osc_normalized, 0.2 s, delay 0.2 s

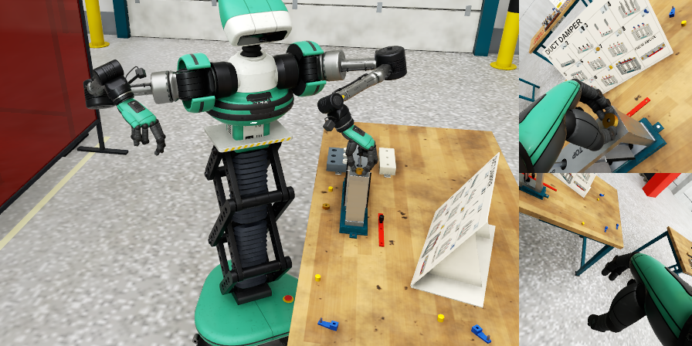R 311 -429 350, -2 -1 -100, 82 57 -2, 68, tips 15 5 124, 24 88 125, 6 88 125, -9 40 66, -21 39 59. L 454 180 225, 0 2 -100, -65 -76 -2, 17, tips 15 -30 124, 24 -63 126, 6 -61 125, -10 -40 63, -21 -39 56. Base. Camera 1678 -653 1012, -81 33 -49, 38 93 0

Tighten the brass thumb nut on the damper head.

[0.000, 0.000, 0.000, 0.000, 0.000, 0.000, -0.41, 0.000, 0.000, 0.000, 0.000, 0.000, 0.000, 0.000, 0.000, 0.000, 0.000, 0.000, 0.000, 0.000, 0.000, 0.000, 0.001, 0.002, -0.001, -0.013, 0.011, -0.668, 0.95, 0.000, 0.000, 0.000, 0.000, 0.000, 0.000, 0.000, 0.000, 0.000, 0.000, 0.000, -0.010, 0.000, -0.004, -0.009, 0.000, 0.000, 0.000]
